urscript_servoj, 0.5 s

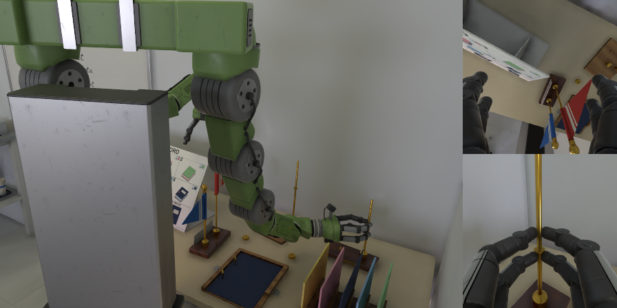R joints 27 15 0 43 -94 -71 -121, 443 -609 142, 17 -99 3, -99 -17 1, 2, tips 19 -9 147, 18 9 147, -18 8 147, -18 -10 146. L joints -21 46 29 34 127 139 -122, 636 -19 333, 0 0 -100, 0 -100 0, 126, tips 18 74 147, 18 -74 147, -18 -74 147, -18 74 147. Torso joints 843. Base. Camera -690 -344 815, 92 15 -36, 17 -98 2
servoj([0.4754, 0.2582, -0.0049, 0.7453, -1.6390, -1.2430, -2.1150]) # right
rq_move(251) # right
set_thumb([0.019, -0.009, 0.147]) # right
set_index([0.018, 0.009, 0.147]) # right
set_middle([-0.018, 0.008, 0.147]) # right
set_ring([-0.018, -0.010, 0.146]) # right
servoj([-0.3713, 0.8013, 0.5054, 0.5887, 2.2087, 2.4308, -2.1318]) # left
rq_move(0) # left
set_thumb([0.018, 0.074, 0.147]) # left
set_index([0.018, -0.074, 0.147]) # left
set_middle([-0.018, -0.074, 0.147]) # left
set_ring([-0.018, 0.074, 0.147]) # left
set_torso([0.843])
set_base([0.000, 0.000, 0.0000])

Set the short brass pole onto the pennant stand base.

servoj([0.4752, 0.2700, -0.0135, 0.7290, -1.6422, -1.2495, -2.1000]) # right
rq_move(243) # right
set_thumb([0.019, -0.011, 0.147]) # right
set_index([0.018, 0.011, 0.147]) # right
set_middle([-0.018, 0.011, 0.147]) # right
set_ring([-0.018, -0.012, 0.146]) # right
servoj([-0.3712, 0.8004, 0.5065, 0.5889, 2.2082, 2.4316, -2.1325]) # left
set_base([0.000, 0.000, 0.0001])
